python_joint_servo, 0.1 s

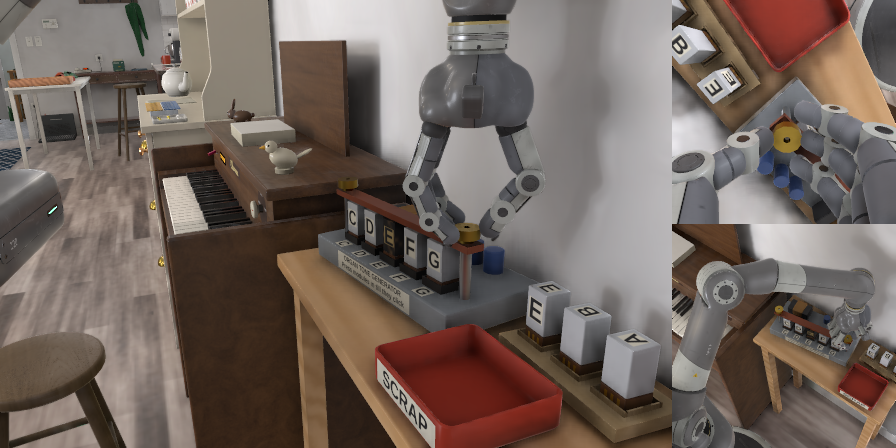R joints -24 42 -47 88 11 77 155, 656 -79 933, 0 0 -100, -90 43 0, 25, tips 0 -22 174, 30 18 176, 0 26 178, -30 18 176. Torso joints 692. Camera 436 -642 1130, 12 94 -32, 99 -14 -4
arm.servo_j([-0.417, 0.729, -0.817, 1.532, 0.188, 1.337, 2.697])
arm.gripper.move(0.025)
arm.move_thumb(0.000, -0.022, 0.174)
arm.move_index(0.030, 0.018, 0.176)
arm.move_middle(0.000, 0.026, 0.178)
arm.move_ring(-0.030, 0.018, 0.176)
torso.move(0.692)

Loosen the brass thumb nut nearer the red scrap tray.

arm.servo_j([-0.395, 0.709, -0.777, 1.541, 0.171, 1.312, 2.570])
arm.gripper.move(0.010)
arm.move_thumb(0.000, -0.011, 0.170)
arm.move_index(0.030, 0.016, 0.175)
arm.move_middle(0.000, 0.015, 0.175)
arm.move_ring(-0.030, 0.016, 0.175)
